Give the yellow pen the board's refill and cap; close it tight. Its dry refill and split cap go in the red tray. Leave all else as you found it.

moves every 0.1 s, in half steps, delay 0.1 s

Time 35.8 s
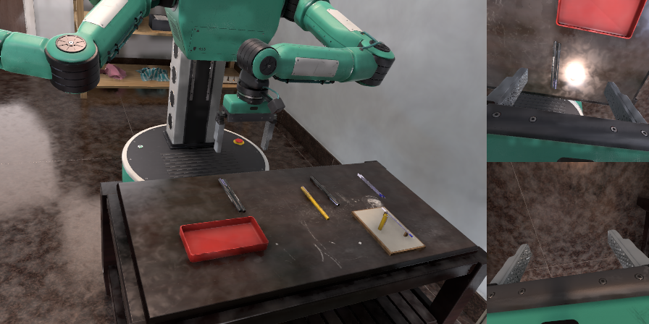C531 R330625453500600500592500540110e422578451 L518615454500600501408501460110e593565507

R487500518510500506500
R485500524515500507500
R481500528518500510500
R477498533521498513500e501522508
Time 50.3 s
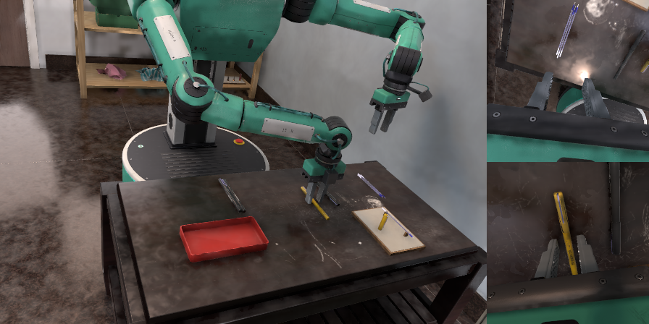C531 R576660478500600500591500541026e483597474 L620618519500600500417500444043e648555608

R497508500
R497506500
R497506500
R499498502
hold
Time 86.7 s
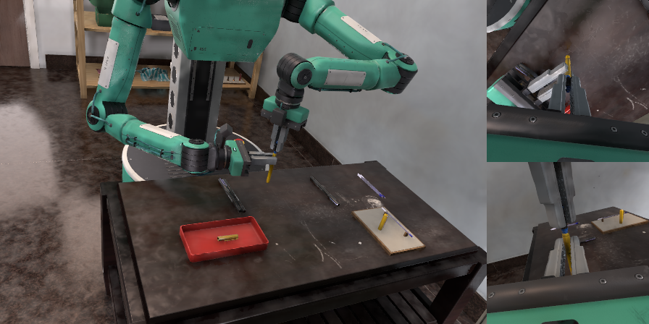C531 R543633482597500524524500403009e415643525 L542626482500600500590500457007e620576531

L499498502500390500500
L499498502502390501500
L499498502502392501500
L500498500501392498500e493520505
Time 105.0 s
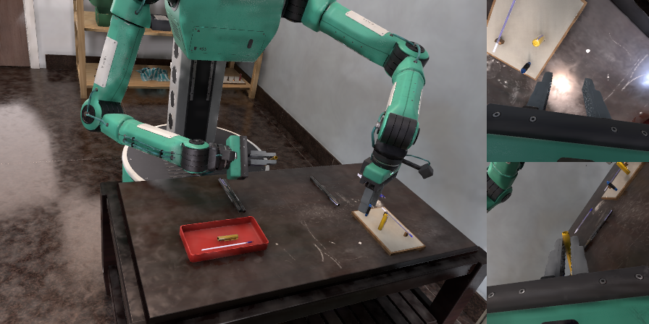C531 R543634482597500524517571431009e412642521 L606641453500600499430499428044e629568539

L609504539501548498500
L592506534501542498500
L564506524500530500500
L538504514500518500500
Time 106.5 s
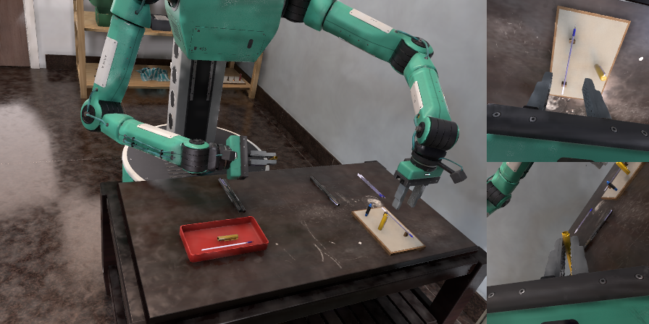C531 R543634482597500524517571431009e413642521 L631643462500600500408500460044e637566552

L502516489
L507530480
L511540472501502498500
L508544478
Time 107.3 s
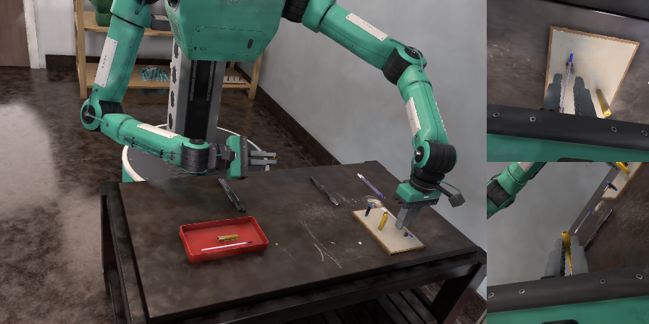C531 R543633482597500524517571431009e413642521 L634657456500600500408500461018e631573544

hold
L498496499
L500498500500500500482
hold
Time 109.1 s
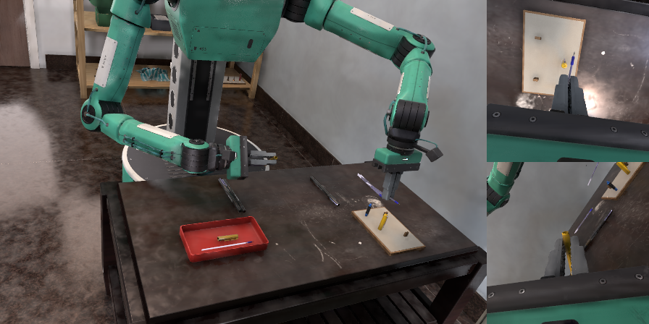C531 R543633482597500524517571431009e413642521 L613635458508598480407500464002e639564555

L375450511467508490500
L375450511465508491500
L375452511467508490500
L376452512467506490500
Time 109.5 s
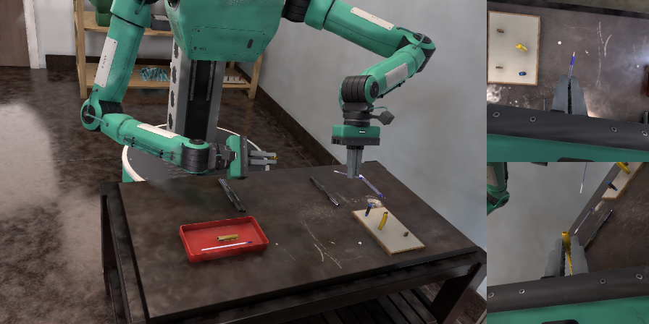C531 R543633482597500524517571431009e413642521 L588625459513589457405500470002e638564554

L376452512465506488500e466510442
L377454510467506490500e454514431
L388468504477506493500
L405486500487504497500
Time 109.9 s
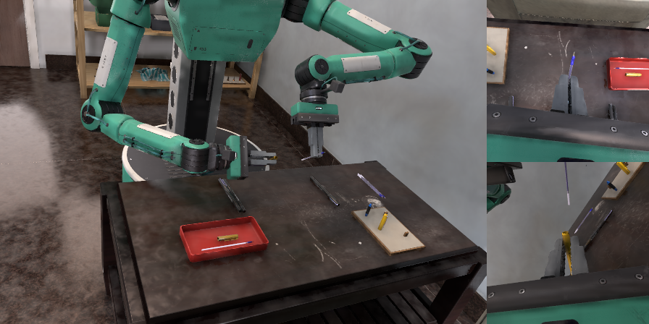C531 R543633482597500524517571431009e413642521 L562615461518575436403501474002e632566542

L438504505
L470514511
L491510511
hold
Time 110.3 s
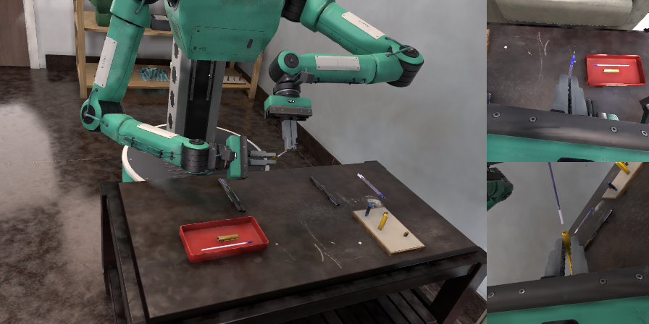C531 R543634482597500524517571431009e413642521 L548615461518571431403501475002e624570533

hold
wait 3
L502500501
hold
hold
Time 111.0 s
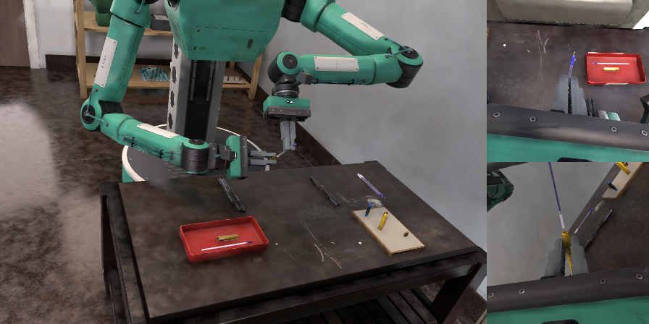C531 R543633482597500524517571431009e413642521 L548615462518571432403501475002e624570533

hold
L500500503
L499502504
L496506505
L496506507
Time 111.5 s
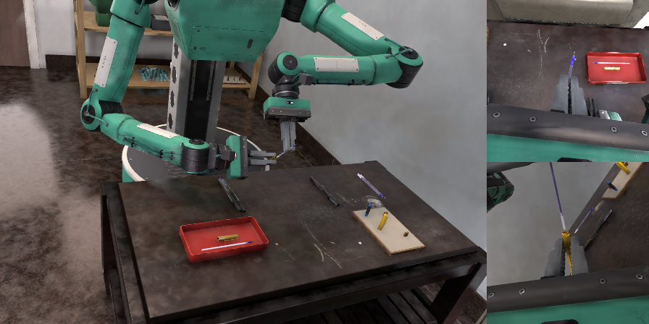C531 R543633482597500524517571431009e413642521 L548616462518571432403501475002e624571533

L496506507
L498504509
hold
hold
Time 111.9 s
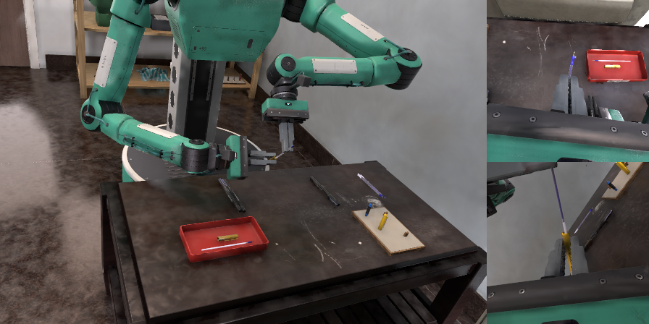C531 R543633482597500524517571431009e413642521 L547617464518571432403501475002e623572533

L499500502
hold
hold
hold
L498506509
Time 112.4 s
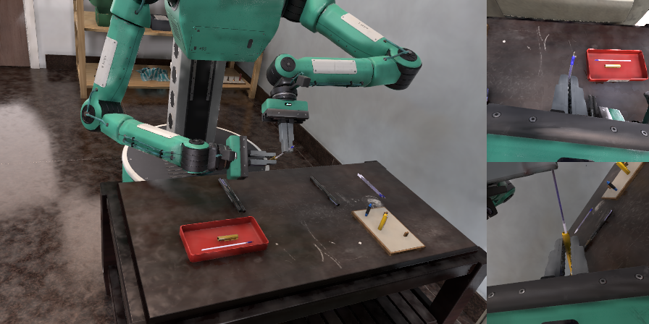C531 R543633482597500524517571431009e413642521 L547618464518571432403501475002e623572533

L496514517
L494524529
L493530533
L491538537
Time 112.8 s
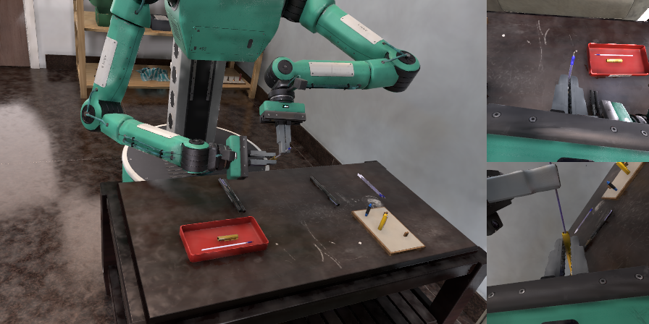C531 R543633482597500524517571431009e413642521 L546622468518571431403501476002e623574534

L491536537
L492528530
L494520522500500500514
hold
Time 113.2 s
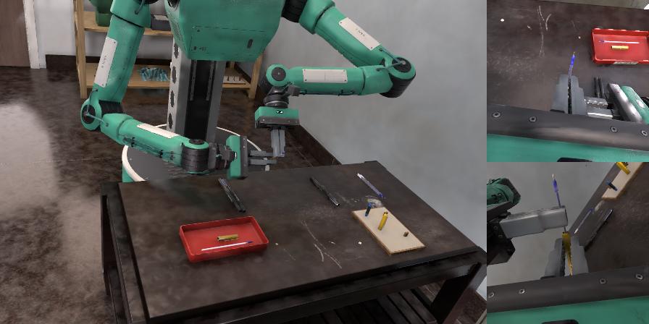C531 R543633482597500524517571431009e413642521 L544629475518571431403501475012e623580536

L498502506
hold
hold
hold
L499490510
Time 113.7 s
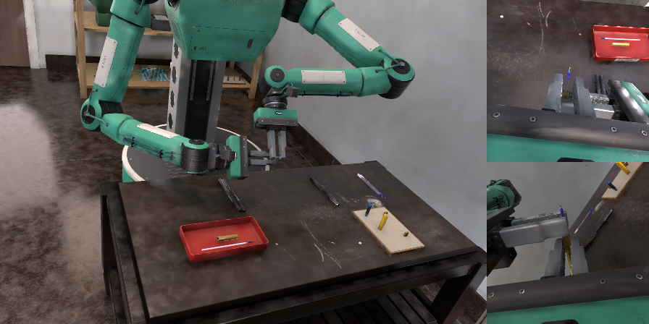C531 R543633482597500524517571431009e413642521 L544629475518571432403501475016e623580536

L500480518499496502500
L511472520501482514500
L528474516503468527506
L546484505504454538500
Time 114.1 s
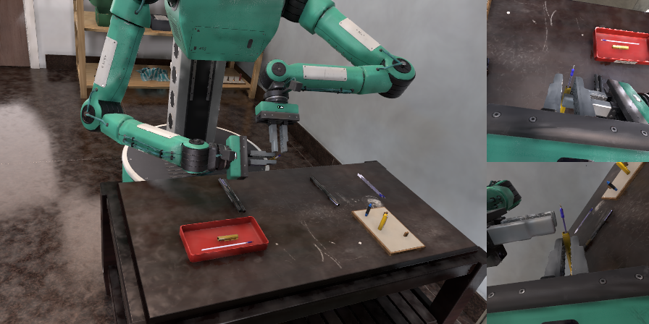C531 R543633482597500524517571431009e413642521 L547625479519573434407492464016e625581540

L555496492506446545500
L559502487506442548500
L560500486505440546500
R499498502491500498500 L560500486505440544500
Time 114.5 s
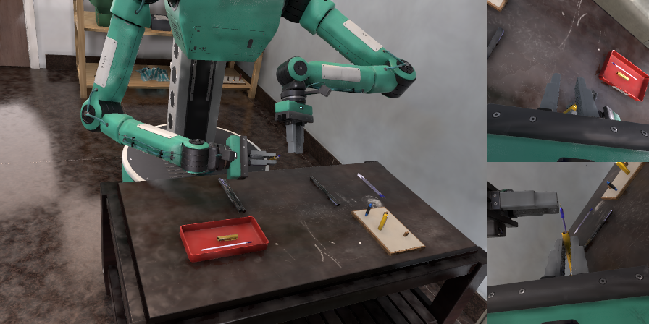C531 R543634482597500524517571431009e413642521 L557625477518580444431469434022e629583548

R499498502480500496500 L560500486505438544500
R499498502465500491500 L560500489504438541500
R502498501452500488500 L560500486504436538500
R502498501445500487500 L560500486507436535500
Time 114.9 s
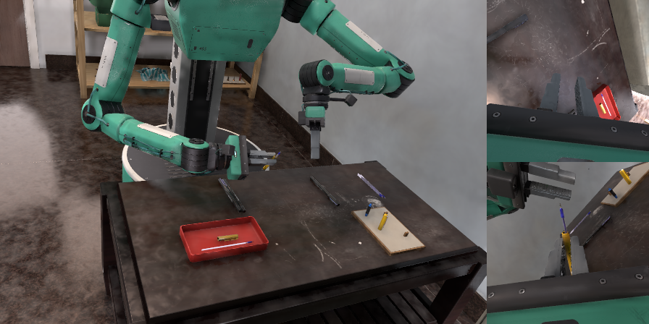C531 R543633482597500524520556420009e413642522 L570625475515587454479457412022e633586557

R500498500444500486500 L559502487508434533500
R497498500445500487500 L559504487508434533500
R499498502448500487500 L557508489508432531500
R499498502458500490500 L557512489509430526500
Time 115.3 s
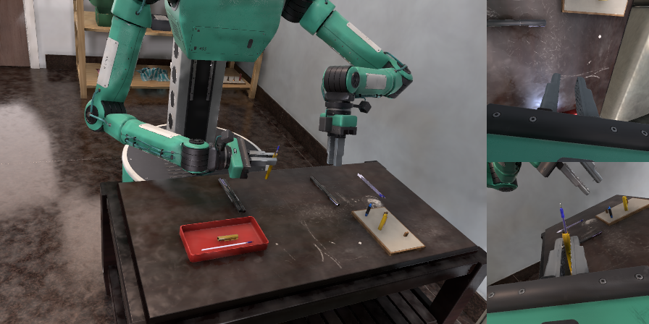C531 R543633482597500524523518404009e414643524 L583626472512593465533463413022e633588561

R500498500474500493500 L553518490509430523500
R500498500487500497500 L552524492509428521500
L551528493510428519500
R499498502 L548532494510428516500
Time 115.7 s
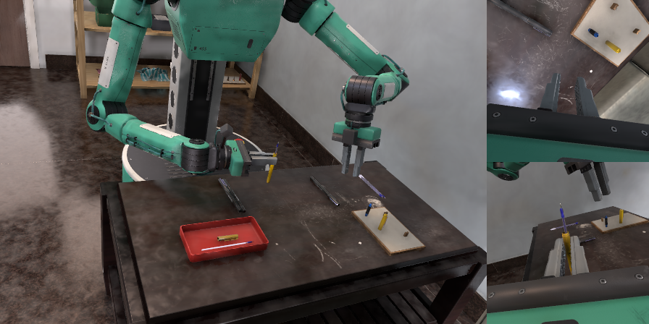C531 R543633482597500524524500403009e415643525 L595631470510597479581480445022e632593562

L548534494511428515500
L546536495512428513500
L546536495512428513500
L544536495512430513500
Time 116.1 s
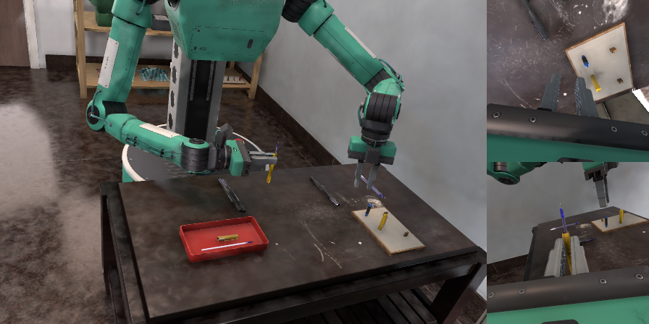C531 R543633482597500524524500403009e415643525 L604638469507599491599491487022e629596561

L544532495511434512500
L532526496508450509500
L520516499503468505500
L508506499502484501500
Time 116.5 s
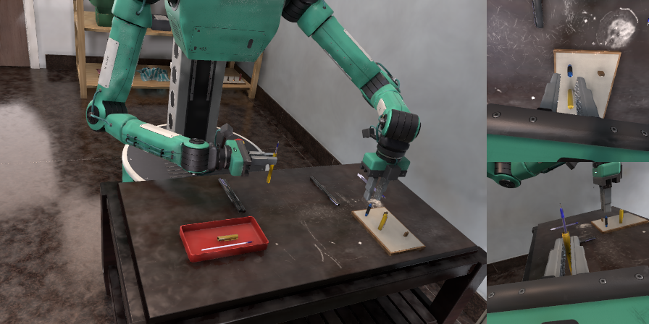C531 R543633482597500524524500403009e415643525 L612645468500600500596500528022e627599559

hold
hold
hold
hold
L502506501
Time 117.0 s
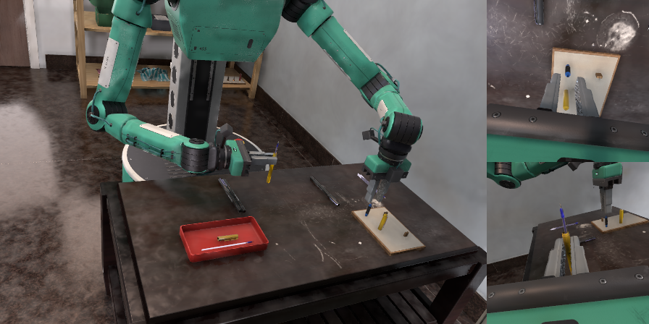C531 R543633483597500524524500403009e415643525 L613646468500600500595500532022e626599559

L502518501
L499532502499500502500
L497538500
L499534502
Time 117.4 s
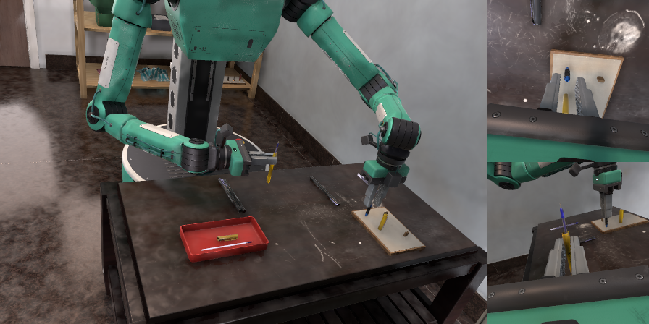C531 R543633482597500524524500403009e415643525 L613650468500600500595500532022e626600560

L499526502
L499512502
hold
hold
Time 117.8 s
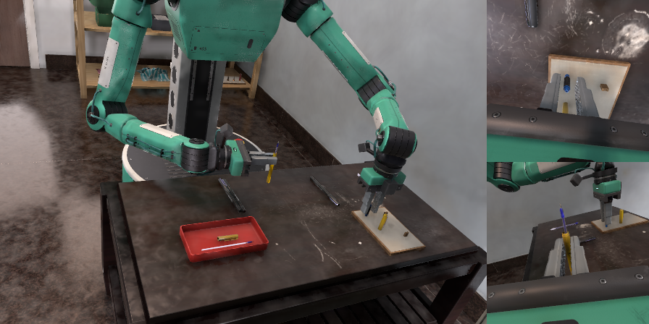C531 R543633482597500524524500403009e415643525 L613655468500600500595500532022e625602560

L500498500500500500478
hold
hold
hold
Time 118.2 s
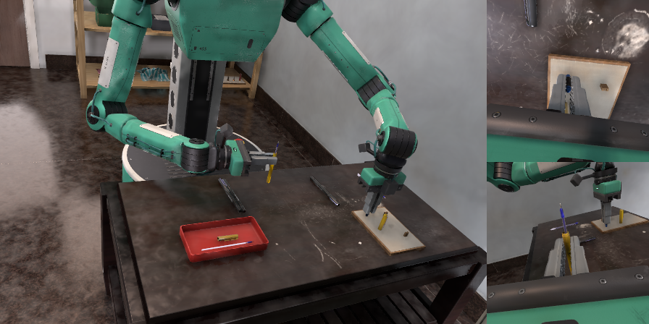C531 R543633482597500524524500403009e415643525 L613655468500600500595500532007e624602560

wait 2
L497486500
L497470500
L497446500
L492428503e507486492
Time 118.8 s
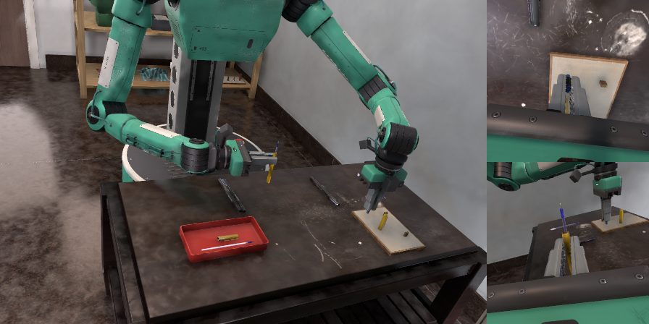C531 R543633482597500524524500403009e415643525 L613652468500600500595500532007e625601560

L474420506500496500500
L451418511500494500500
L426426515501490498500e507478482
L404438523503486500500e514460478
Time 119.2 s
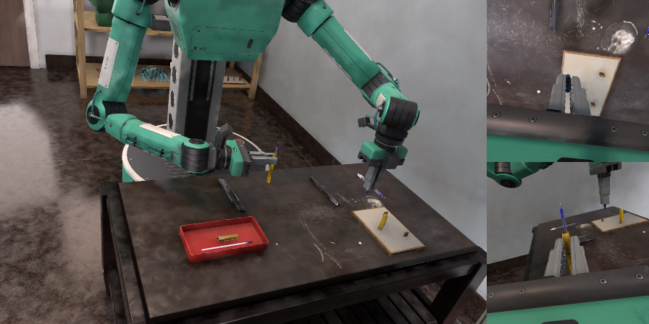C531 R543633483597500524524500403009e415643525 L603634470500600499593500536007e627597558

L393446526502484501500e516448472
L390448526502484501500e513444466
L390448526502484501500e507442456
L391448525502484501500e499442449
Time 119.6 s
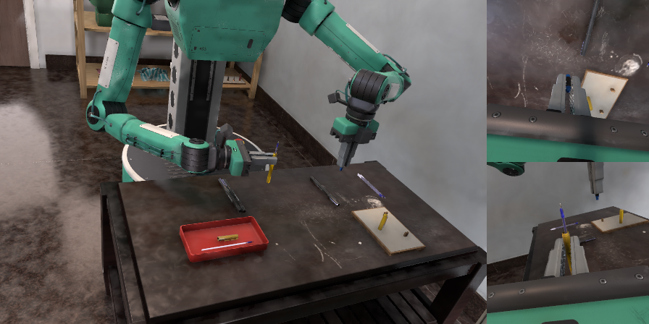C531 R543633483597500524524500403009e415643525 L584624474501600500589499546007e629589553

L390448524500484503500e492442445
L388452525500484503500e483446440
L387462527502484501500e473456437
L391476525502486501500e463468436
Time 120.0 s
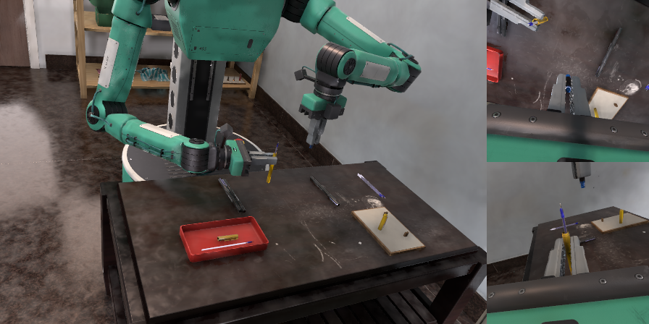C531 R543633483597500524524500403009e415643525 L561614479500600499583500556007e628577542

L407490522502488501500e464484447
L427504517502490501500
L455512512
L479516506
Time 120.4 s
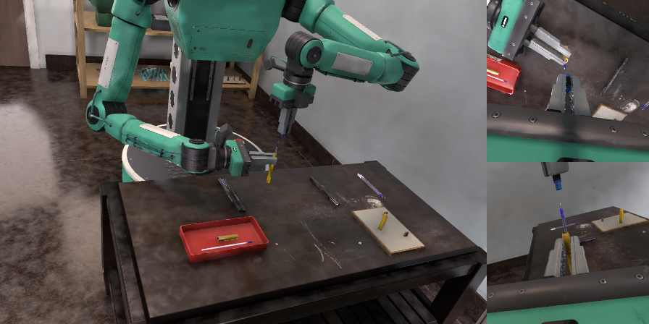C531 R543633482597500524524501403009e415643525 L543613482500600500578500562007e621573531

L495512503
hold
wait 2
L501498498
L504500498
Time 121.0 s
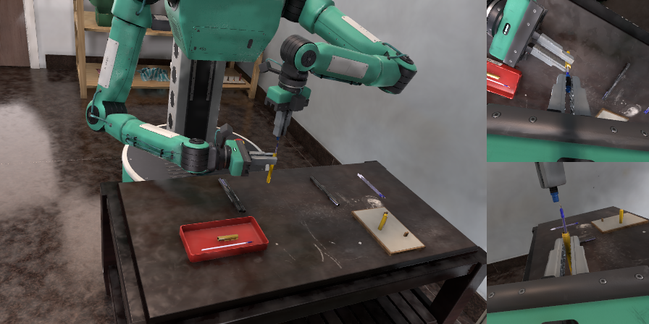C531 R543633482597500524524500403009e415643525 L542615483500600500578500562007e620575530

L505502497
L504506498
L501508498
L500508500
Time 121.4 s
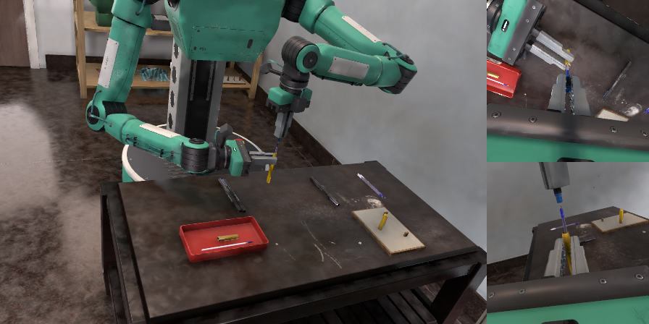C531 R543633482597500524524500403009e415643525 L543617482500600500578500562007e620575531

L499508502
L500508503
hold
hold
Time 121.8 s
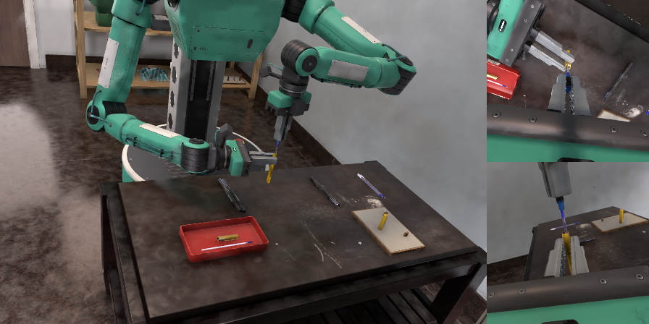C531 R543633482597500524524500403009e415643525 L543618482500600500578500562007e620576531

L499500502
hold
hold
L499508502
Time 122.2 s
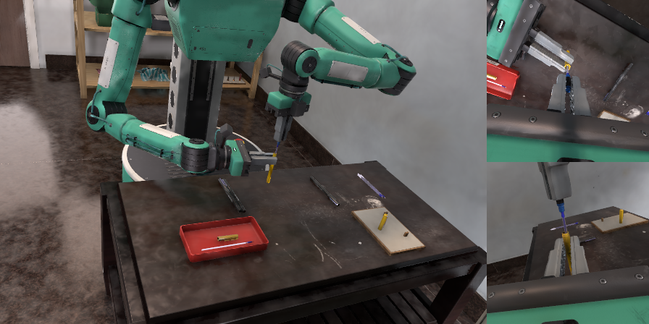C531 R543633482597500524524500403009e415643525 L543619482500600500578500562007e620576531

L499520502
L499528502
L499528502
L499520502
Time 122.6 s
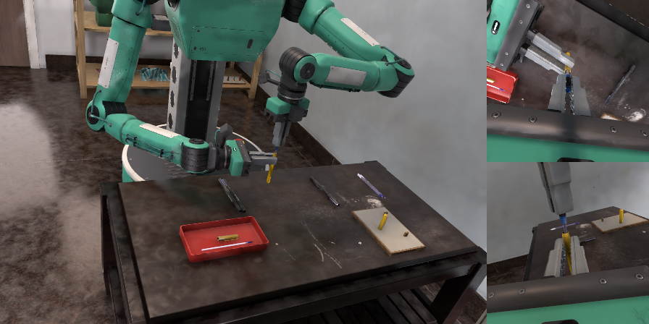C531 R543633482597500524524501403009e415643525 L543623482500600501578500562007e620578532

L499512502
L499506502
L499506502500506500500
L499504502500542500500
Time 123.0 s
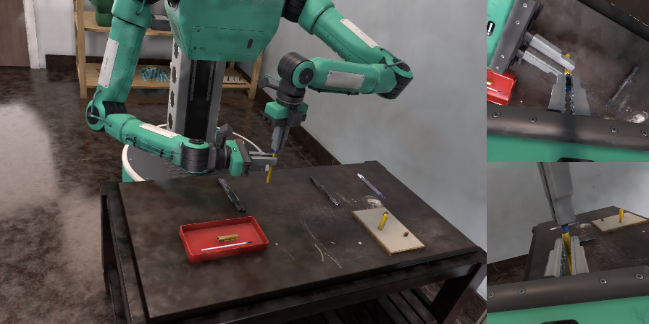C531 R543634482597500524524501403009e415643525 L543626482500600500578500562007e620580532

L500504503500582500500
L500502503499602502500
L502502501499606502500
L502500501498608499500
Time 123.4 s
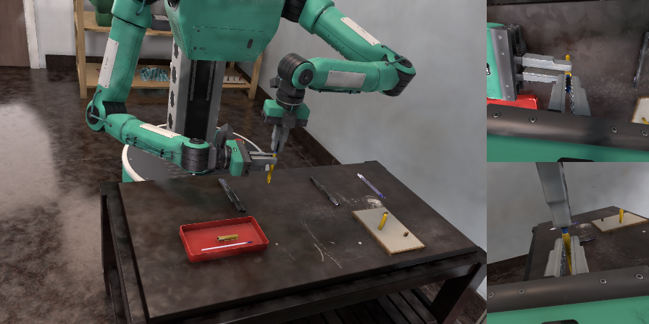C531 R543633482597500524524501403009e415643525 L543626482499600500600501510007e620577532

L500500500498608499500
L500500500498606499500
L502500501498604499500
L502500501498606499500
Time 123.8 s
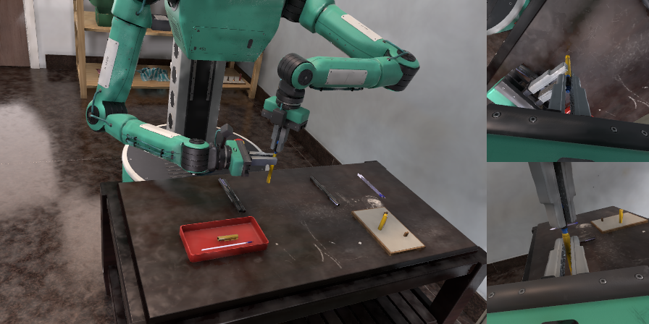C531 R543634482597500524524501403009e415643525 L543626482500600500578501437007e621573531

L502500501500608500500
L502500501500608500500
L502500501498606499500
L502500501498606499500
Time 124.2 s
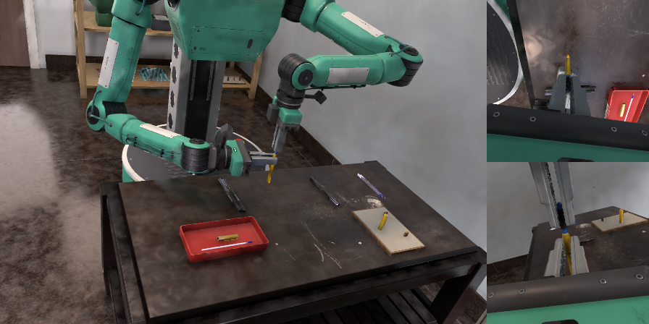C531 R543634482597500524524501403009e415643525 L543626482499600501512501401007e622569530

L502500501498606499500
L501500498498606499500
L502500501498606499500
L502500501498606499500
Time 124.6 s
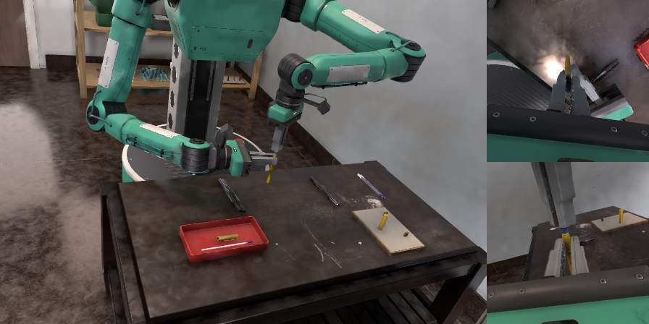C531 R543634482597500524524501403009e415643525 L543626482499600500440500420007e622565529

L502500501498606499500
L501500498498608499500
L501500498498606499500
L502500501498606499500
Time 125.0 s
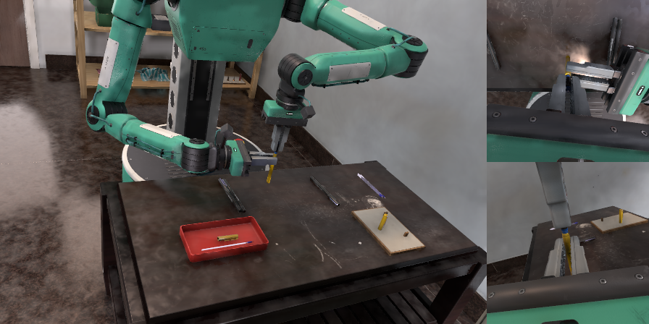C531 R543634482597500524524501403009e415643525 L543626482499600500401499485007e622562529

L502500501498606499500
L502500501498608499500e497482495
L500500500498600499510
L500500500498564499509
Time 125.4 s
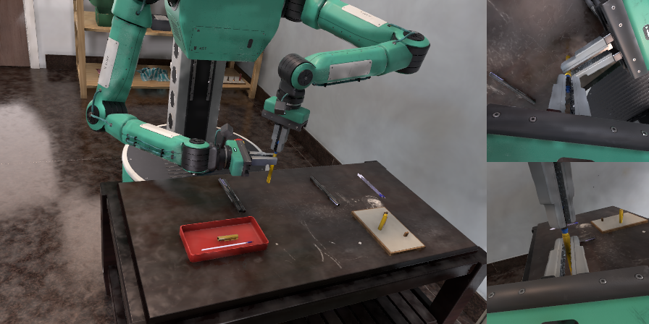C531 R543633482597500524524500403009e415643525 L543627482499600500419499558011e622559528

L500500500500518500500
L500498500500460500500
L502498501500412500500
L499498502501390498500
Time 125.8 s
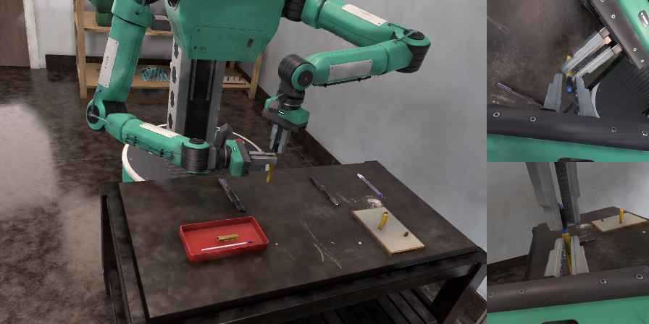C531 R543633482597500524524500403009e415643525 L543627482499600500417499556016e622558528

L499498502501388498500e500510500
L499498502500388500500
L499498502500388500500
L499498502500388500500
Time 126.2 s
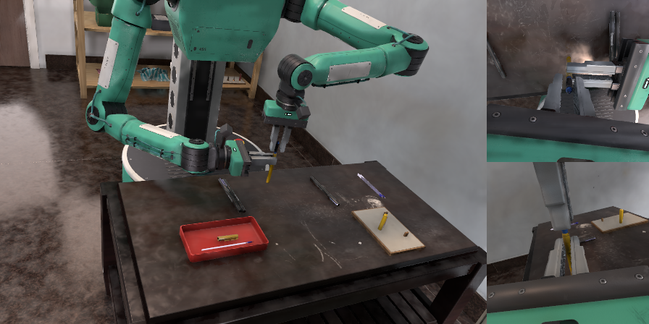C531 R543633482597500524524501403009e415643525 L543627482500600500402500479016e622560528

L499498502500388500500
L500498500500388500500
L500498500500388500500
L499500502502388501500
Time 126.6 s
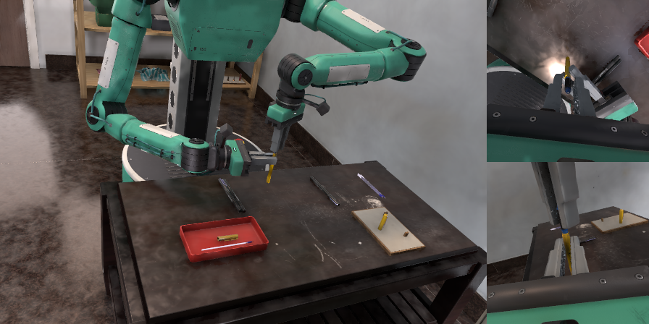C531 R543633482597500524524500403009e415643525 L543627482500600500457500410016e622566529

L499498502500388500500e497516503
L499500502501388498500
L500498500500388500500
L502498501500386500500
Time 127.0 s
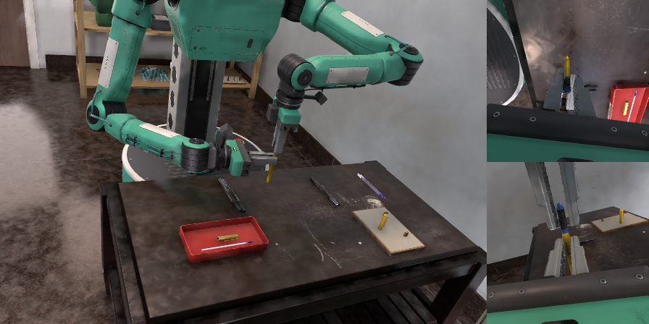C531 R543633482597500524524500403009e415643525 L543627482500600501527501404016e621568530

L500498503500388500500
L499498502501388498500
L499500502501388498500e496518502
L500498500500388500500
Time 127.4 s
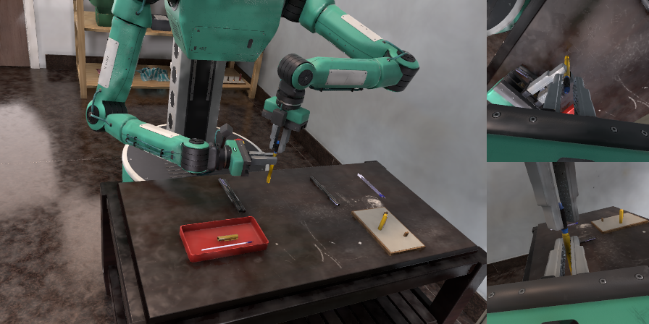C531 R543633482597500524524501403009e415643525 L543627482500600501593500463016e621574531

L499498502500388500500
L499498502500388500500
L499500502500388500500
L500500500500388500500
